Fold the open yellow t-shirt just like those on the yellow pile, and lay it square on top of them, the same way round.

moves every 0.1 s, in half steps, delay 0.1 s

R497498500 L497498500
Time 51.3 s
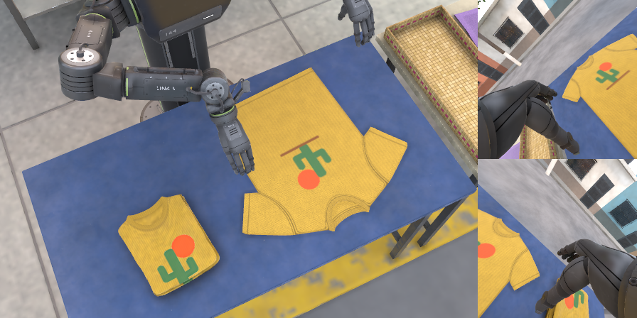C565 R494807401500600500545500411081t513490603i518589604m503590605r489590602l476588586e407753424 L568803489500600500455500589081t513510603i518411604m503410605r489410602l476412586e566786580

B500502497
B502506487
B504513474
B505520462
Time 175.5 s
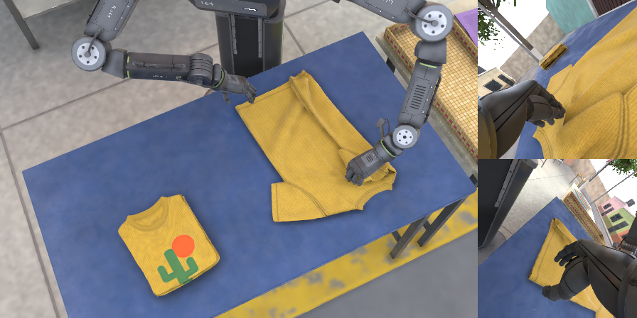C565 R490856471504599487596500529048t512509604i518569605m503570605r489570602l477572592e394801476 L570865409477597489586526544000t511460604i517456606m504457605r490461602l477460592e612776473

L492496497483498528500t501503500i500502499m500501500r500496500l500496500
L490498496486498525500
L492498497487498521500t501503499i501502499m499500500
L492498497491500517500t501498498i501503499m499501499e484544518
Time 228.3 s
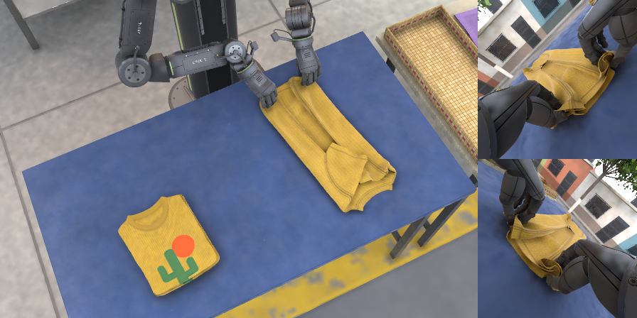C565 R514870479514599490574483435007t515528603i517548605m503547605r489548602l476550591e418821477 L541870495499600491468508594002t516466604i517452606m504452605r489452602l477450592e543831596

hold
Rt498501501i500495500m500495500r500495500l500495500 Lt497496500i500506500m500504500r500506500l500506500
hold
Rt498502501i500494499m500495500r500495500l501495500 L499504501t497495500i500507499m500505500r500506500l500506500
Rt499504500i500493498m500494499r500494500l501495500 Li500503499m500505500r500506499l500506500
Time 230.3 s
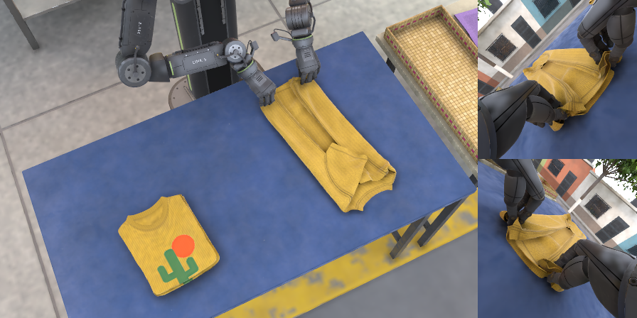C565 R514870479514599490574483435000t513529605i518543606m502542606r489539603l477540592e418821477 L541870495499600491468508594000t516465606i518454607m504462603r489462602l476460592e543831596

R504466493506500503500 L503466497
R506454492506500503500 L503454497493500499500
R507446490506500503500 L506448494
R509442486503500500500 L509442492493500499500
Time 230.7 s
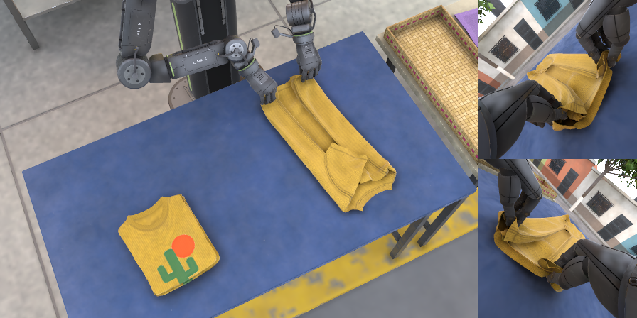C565 R514864477513599493574486434000t513529605i518543606m502542606r489539603l477540592e418820475 L542864494500599488468511594000t516465606i519454607m504463603r489462602l476460592e544831596

R511440483499500499500e511484475 L510442487494500497500
R513442482497500497500e513484476 L511442483494500497500
R514442480496500496500e513484476 L514442480494500497500
R514446477 L516444476
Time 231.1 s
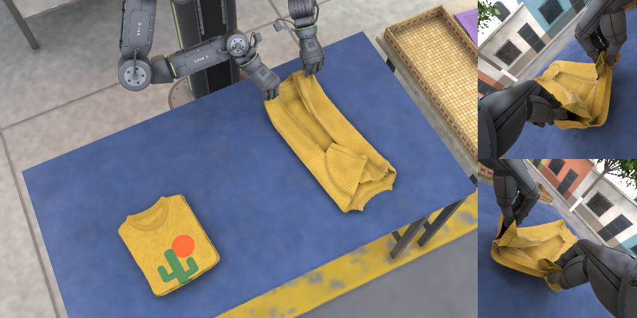C565 R517854474513599493574485434000t513529605i518543606m502542606r489539603l477540592e420817471 L543854492501599485468515594000t516465606i519454607m504463603r489462602l476460592e545831594

R516448476496500496500 L517446475496500499500
R517450475 L516450473496500499500
R519452473497502497500 L519452473496500499500
R520452472 L520454472
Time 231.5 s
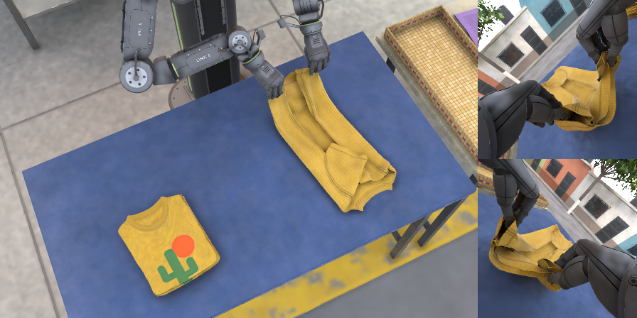C565 R519845470515598491574483435000t513529605i518543606m502542606r489539603l477540592e422815468 L546845487502598482469517593000t516464606i519454607m504463603r489462602l476460592e548832587

R521454468497500497500m502485491 L523456469497500500500
R524456465 L524458465497500500500
R524458462 L524458462
R526460461500500497500 L526460461496500499500
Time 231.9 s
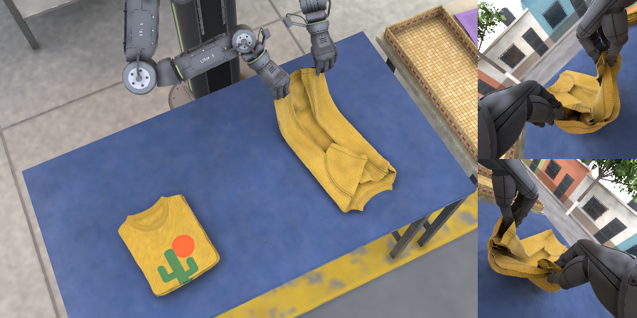C565 R523838464517598490573481435000t513529605i518543606m504542606r489539603l477540592e426813464 L550838481502598481469519593000t516464606i519454607m504463603r489462602l476460592e551832580

R526462461e524478476 L526462461
R526468463497500497500e521480479 L526466463
R523474469e520482483 L524472468e530486459
R517480475 L517480475499500499500e531486469
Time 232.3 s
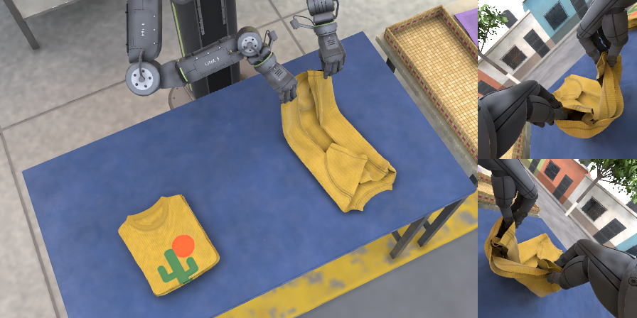C565 R528832457518598490573480435000t513529605i518543606m504542606r489538603l477540592e430809460 L555832474503598480469520593000t516464606i519454607m504463603r489462602l476460592e554832571

R511484480 L513486482e528486478
R506490489 L507490490
hold
R500498500
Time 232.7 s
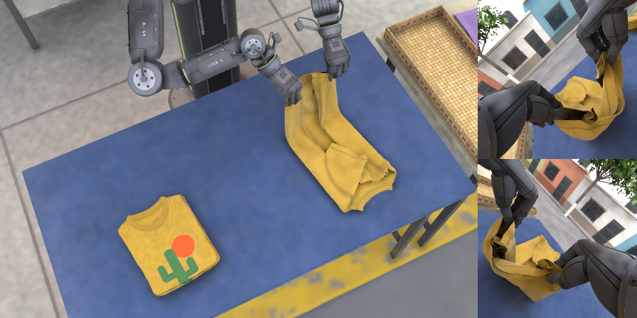C565 R530829453518598489573479435000t513529605i518543606m504542606r489538603l477540592e432807459 L557830471503598479469521593000t516464606i519454607m504463603r489462602l476460592e559830566

hold
hold
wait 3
B504500500
B514500500
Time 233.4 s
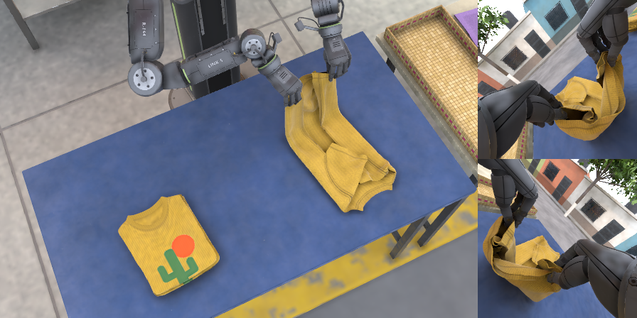C565 R530829453518598489573479435000t513529605i518543606m504542606r489538603l477540592e432807458 L557829471503598479469521593000t516464606i519454607m504463603r489462602l476460592e559829566

B527499501
B538499501
B546498501
B550498501
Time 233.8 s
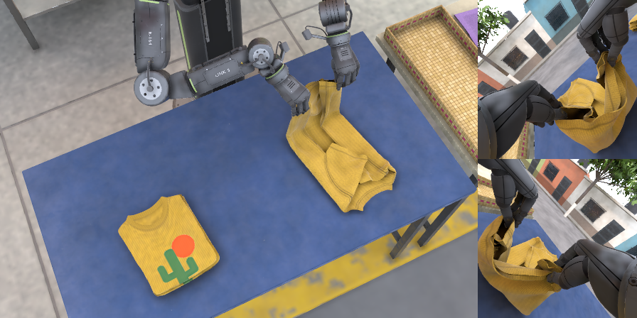C565 R536829443518598489573479435000t513529605i518543606m504542606r489538603l477540592e437807450 L563829460504598479469521593000t516464606i519454607m504463603r489462602l476460592e564829557

B550498502
B546499502
B538499501
B527499501
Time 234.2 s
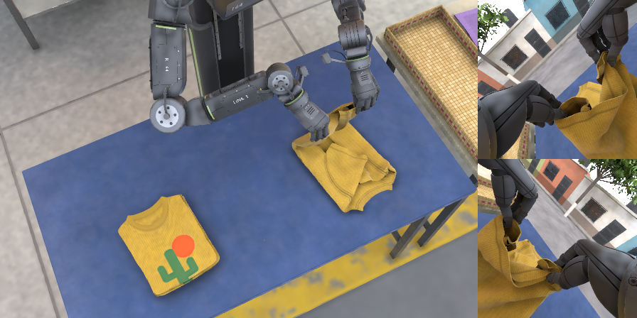C565 R548830424518598489573480435000t513529605i518543606m504542606r489538603l477540592e448807431 L575830442503598480468521593000t516464606i519454607m504463603r489462602l476460592e574829539

B515500501
hold
hold
hold
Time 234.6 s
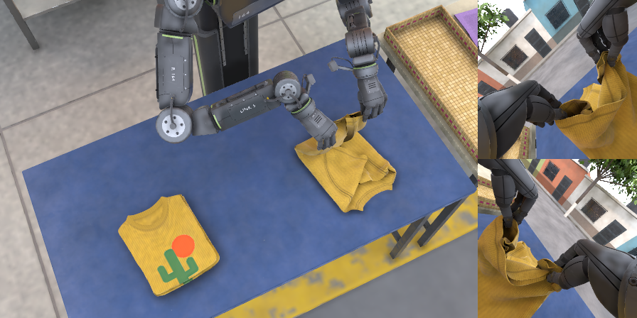C565 R550829420518598489574479436000t513529605i518543606m504542606r489538603l477540592e452807424 L577829438504598479468521592000t516464606i519454607m504463603r489462602l476460592e578829533

hold
hold
hold
hold
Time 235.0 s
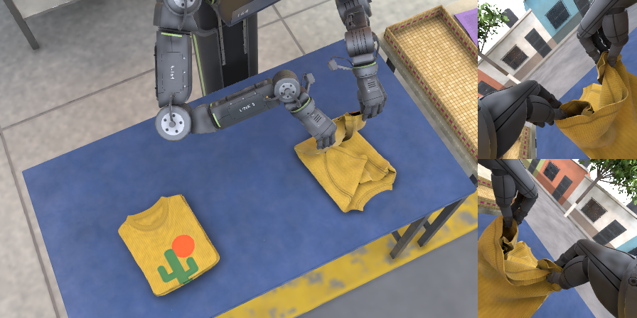C565 R550829420518598489574480435000t513529605i518543606m504542606r489538603l477540592e452807425 L577830438504598479468521592000t516464606i519454607m504463603r489462602l476460592e578829533

hold
hold
hold
hold
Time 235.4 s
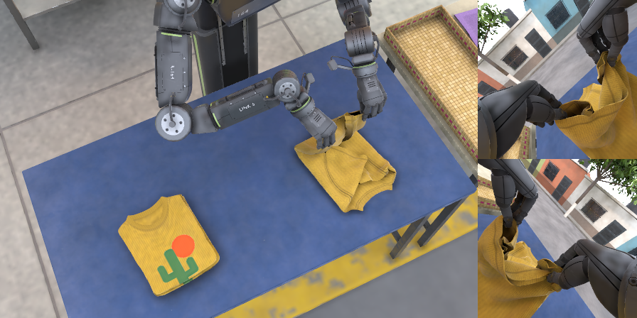C565 R550829420518598489574479436000t513529605i518543606m504542606r489538603l477540592e452807424 L577829438504598479468521592000t516464606i519454607m504463603r489462602l476460592e578829533

hold
hold
R503500497499500499500 L504500499497500500500
R507502490496500496500 L510502493496500499500
R514508483493500493500 L518508487492500497500
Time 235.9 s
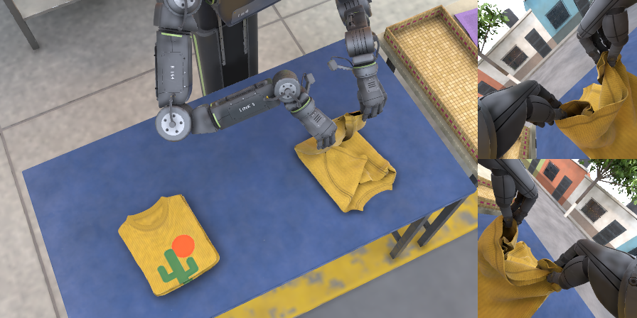C565 R550829420518598489574479436000t513529605i518543606m504542606r489538603l477540592e452807424 L577830438504598479468521592000t516464606i519454607m504463603r489462602l476460592e578829533

R520512478493502490500 L526512480487500496500
R524518470490502487500 L533518476483500494500
R526522466487502484500 L538522473482500493500
R526528463486502483500 L540526472482500493500
